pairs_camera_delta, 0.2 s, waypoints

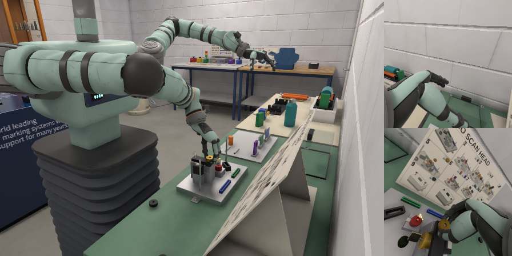R 57 93 772, 1 93 37, 60 29 -75, 18, tips 12 24 104, 20 55 105, 5 55 105. L 290 -244 987, 13 87 -48, -99 7 -13, 81, tips 13 9 104, 18 -86 105, 4 -88 105. Base. Camera 469, -2 -93 -36

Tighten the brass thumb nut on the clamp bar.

R: position x=+0 y=+0 z=+0 rotation rx=-0.1 ry=+0.0 rz=+0.0 grip=-2 thumb thumb_x=-1 thumb_y=+0 thumb_z=+0 index index_x=+0 index_y=+1 index_z=+0 middle middle_x=+0 middle_y=+1 middle_z=+0 | L: position x=+0 y=+0 z=+0 thumb thumb_x=+0 thumb_y=+0 thumb_z=+0 index index_x=+0 index_y=-2 index_z=+0 middle middle_x=+0 middle_y=+0 middle_z=+0 | base forward=+0 left=+0 turn_left=+0.0
